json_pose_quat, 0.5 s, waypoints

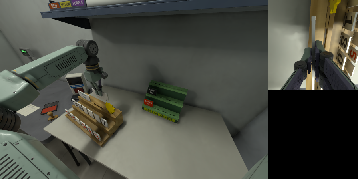R 720 -39 1035, -1 -1 -100, -60 80 0, 4. Base. Camera 236 -38 1352, 75 -36 -56, -43 -90 0
{"arm": {"position": [0.720, -0.039, 1.035], "rotation": [0.004, 0.315, -0.949, 0.002], "gripper": 0.004}, "base": [0.000, 0.000, 0.000]}

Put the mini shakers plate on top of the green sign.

{"arm": {"position": [0.720, -0.133, 1.066], "rotation": [0.004, 0.622, -0.783, 0.003], "gripper": 0.000}}
